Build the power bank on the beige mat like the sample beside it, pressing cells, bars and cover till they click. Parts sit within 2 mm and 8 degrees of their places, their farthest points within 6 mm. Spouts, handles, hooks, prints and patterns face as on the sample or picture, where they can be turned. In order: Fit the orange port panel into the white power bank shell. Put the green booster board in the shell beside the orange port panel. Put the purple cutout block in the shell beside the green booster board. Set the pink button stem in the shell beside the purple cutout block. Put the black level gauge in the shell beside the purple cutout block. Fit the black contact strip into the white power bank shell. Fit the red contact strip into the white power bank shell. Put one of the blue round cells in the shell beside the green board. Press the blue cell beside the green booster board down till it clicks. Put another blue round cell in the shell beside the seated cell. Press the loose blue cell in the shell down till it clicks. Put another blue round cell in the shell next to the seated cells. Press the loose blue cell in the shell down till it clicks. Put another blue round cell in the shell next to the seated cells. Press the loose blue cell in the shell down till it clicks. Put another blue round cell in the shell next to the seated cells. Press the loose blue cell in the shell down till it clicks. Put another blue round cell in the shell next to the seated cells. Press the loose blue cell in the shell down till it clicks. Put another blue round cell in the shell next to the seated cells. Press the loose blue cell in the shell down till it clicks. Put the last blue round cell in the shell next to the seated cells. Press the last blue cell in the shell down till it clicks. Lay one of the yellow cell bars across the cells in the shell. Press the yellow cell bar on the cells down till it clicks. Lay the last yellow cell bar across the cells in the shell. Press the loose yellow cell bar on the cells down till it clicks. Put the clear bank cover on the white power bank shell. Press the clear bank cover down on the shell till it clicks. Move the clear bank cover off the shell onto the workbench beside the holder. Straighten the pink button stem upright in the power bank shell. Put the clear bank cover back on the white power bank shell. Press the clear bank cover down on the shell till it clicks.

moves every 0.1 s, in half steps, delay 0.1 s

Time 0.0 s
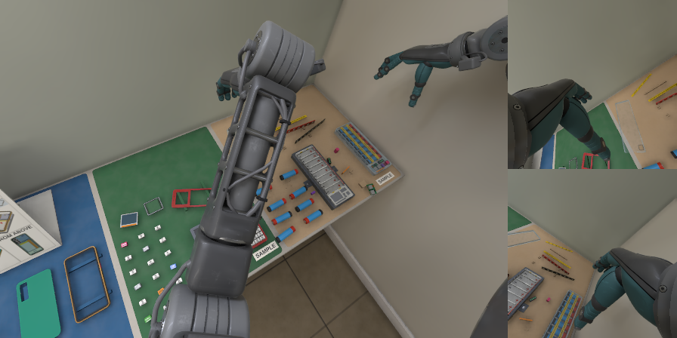C561 R600596370500600500449500586096t515488623i521606624m504606625r487607622e662576279 L502595342500600500551500414096t515512623i521394624m504394625r487393622e490583240

hold
Rm500498500
Ri498500500m500481499r500489501
Ri496500500m500456485r500458494
Ri495500500m502445462r502437467
Rm502459456r503449447
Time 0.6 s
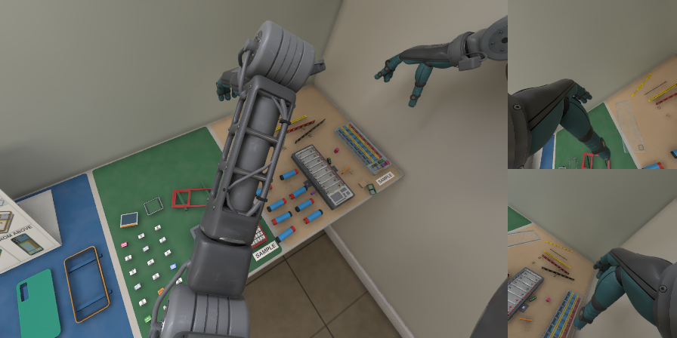C561 R600596370500600500449500586076t515488623i517605624m505553600r488551603e662576279 L502595342500600500551500414096t515512623i521394624m504394625r487393622e490583240

Ri498500500m502482469r502477457
Rr501496479
Rm500499493r500499493
Rr500500495
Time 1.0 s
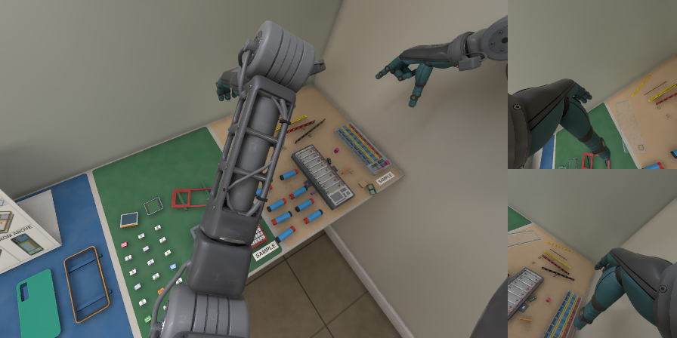C561 R600596370500600500449500586072t515488623i516605624m506544578r490539570e662576279 L502595342500600500551500414096t515512623i521394624m504394625r487393622e490583240

B500505500
B500516500
B500532500
B500546500
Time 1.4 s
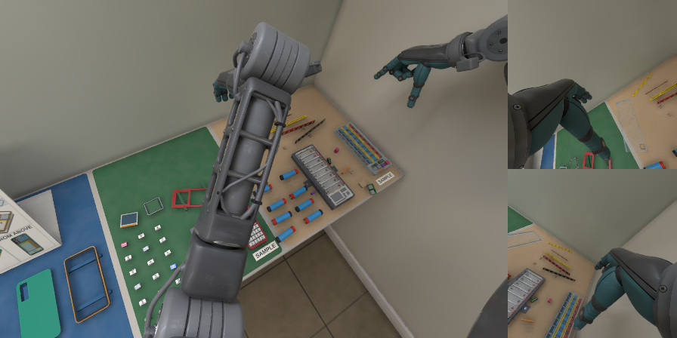C561 R595596367500600500449500586072t515488623i516605624m506543575r490540566e657576276 L497595339501600500551500414096t515512623i521394624m504394625r487393622e484583237

B500554500
B500557500
B500555500
B500547500
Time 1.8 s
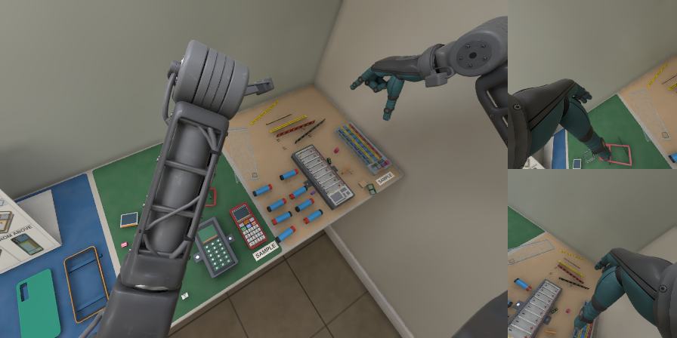C561 R574596355500600500449500586072t515488623i516605624m506543575r490540566e637576264 L476595326500600500551500414096t515512623i521394624m504394625r487393622e464583225

B500534500
B500519500
hold
hold
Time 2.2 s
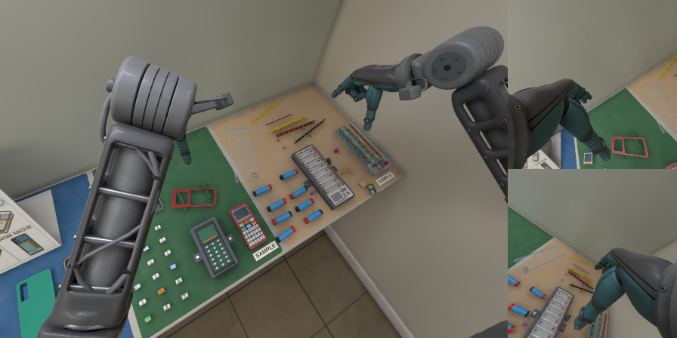C561 R565596350500600500449500586072t515488623i516605624m506543575r490540566e628576258 L467595321500600500551500414096t515512623i521394624m504394625r487393622e455583219

hold
hold
hold
hold
